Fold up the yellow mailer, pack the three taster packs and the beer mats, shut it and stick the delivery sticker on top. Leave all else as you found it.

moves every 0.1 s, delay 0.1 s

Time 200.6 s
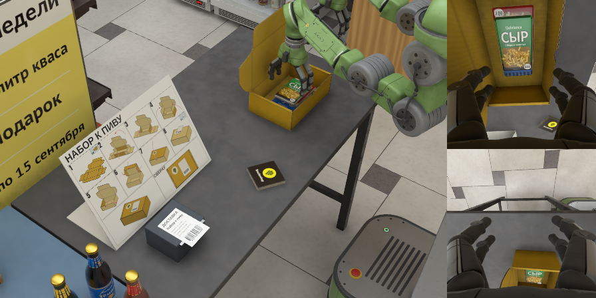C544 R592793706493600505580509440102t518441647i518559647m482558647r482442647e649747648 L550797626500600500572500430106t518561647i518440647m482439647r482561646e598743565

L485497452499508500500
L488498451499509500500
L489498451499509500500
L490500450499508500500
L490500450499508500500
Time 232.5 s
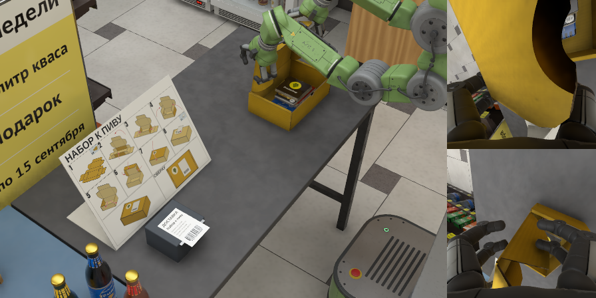C544 R563782672460591510586541469046t518469630i518531631m482531631r482469631e655740628 L524782624481591537549542423045t519530630i518469631m482469631r482531631e597741553

R514518489501501501500 L514518489501499501500
R512519491504501500500 L513519491502499502500t500501501
R511518491506501500500 L511518492502500503500i500501500
R509517492507502500500 L509517493502500503500
R507516494507502500500 L508516494503499503500
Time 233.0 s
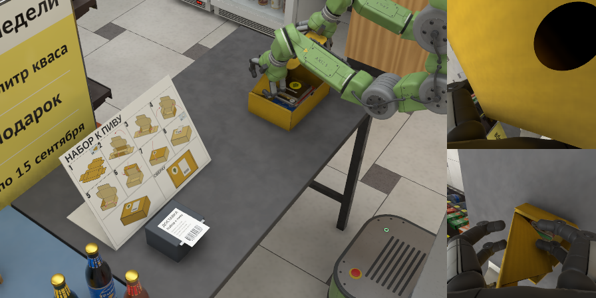C544 R569791667460590516585544471046t518469630i518531631m482531631r482468631e663745622 L531792619478589539548545425047t519531630i518468631m482469631r482531631e606747547

R506515495506501500500r500502499 L506515495503499503500t499500500
R505514496506501500500r500503499 L505514497502500503500i500502500
R504512497506501501500 L503511497502500503500
R504509498505501502500 L503508497503499503500
R505508499m500498499r500505500 L502507495502499503500t500499500
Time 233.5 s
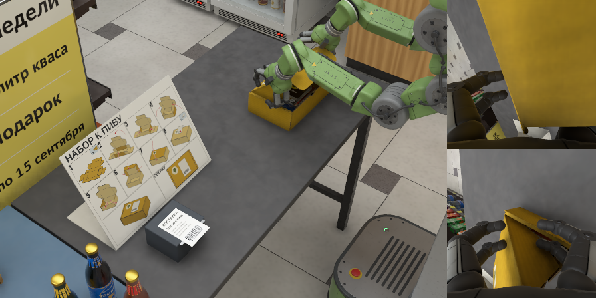C544 R571798666459587527584548474046t518469630i518531631m482532631r482466630e669748618 L533799617473586543546551427048t518532631i518468631m482469631r482531631e611750542

R505508500502501501500 L502506495501500503500i500503500
R506508500502501501500r500506500 L502504496501500501500t500500501i500503500m500501500r500499500
R506507500502500501500m500498499r500506500 L501501497t500498500i500505499m500505499r500495499
R504506500r500507499 Lt500498499i500506498m500506498r500494498
R503507500r500508499 Lm500505498
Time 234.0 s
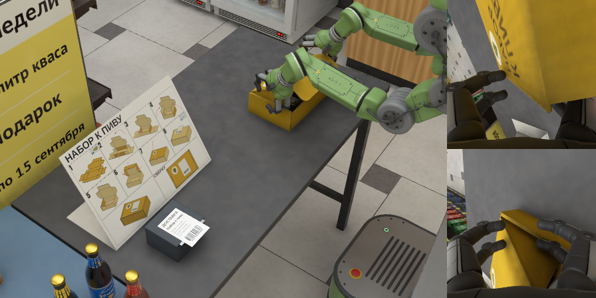C544 R573800666456585530582551475046t518469630i518531631m482530630r482466631e672750617 L533801615471584545545554429045t518530631i518469631m482472630r482528630e613751541

Rr500509498 Lt500496499i500506498m500504499r500496499
Lt500498500m500502501r500499501
R502506501m500500501r500509498 Li500502500m500500501
Rr500509498 Lm500499501r500501501
Lm500498501
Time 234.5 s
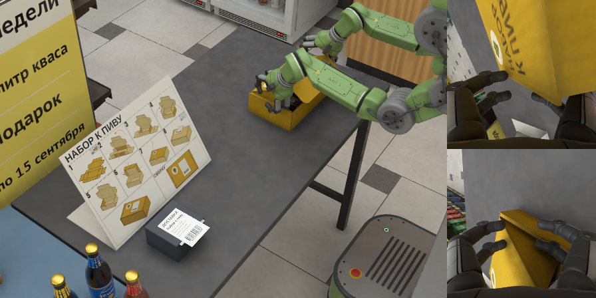C544 R573801666457585530583551475046t518469630i518531631m482530630r482467631e671750617 L533801615471584545545554429040t518528630i518472630m482475630r482525630e613751541

Rm500501502r500509498 Lr500501500
Rr500510497 Lt500501500i500500501
L500500501r500501500
Lt500499500i500501500m500501500r500500501
Lt500502500i500498500m500496500r500504501
Li500497500m500495500r500505500
Lt501503500r500504500
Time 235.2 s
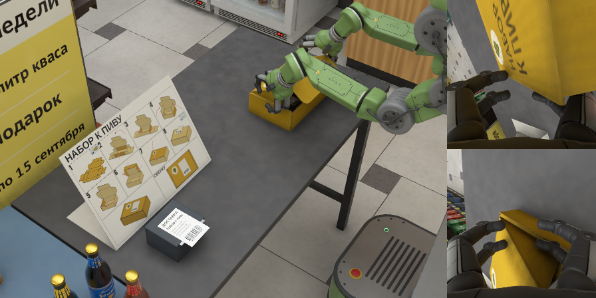C544 R573801666457585530583550475046t518469630i518531631m482530630r482468631e671749617 L533801615470584545545554429042t518529630i518472631m482472631r482528631e613751541

Rm500501502r500510497
L499495494499498500500t501502501i500498500r500501500
L496486482499494498500i500499500m500499500r500501500
L498474477497491497500t500501500
Rm500500501r500509497 L506464481493490497500t499499499
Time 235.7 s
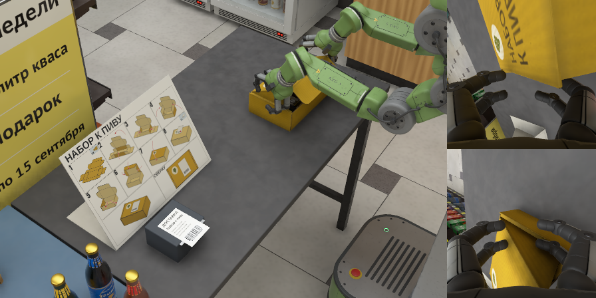C544 R573801666457585530583550475046t518469630i518531631m482531631r482469631e671749617 L532797610470585542550552431047t519532631i518469631m482469631r482531630e614749540

L512460489491489496500
L514462497490489493500
Rr500508496 L517469506491490492500
L523477516493491492500
L530485523495492493500
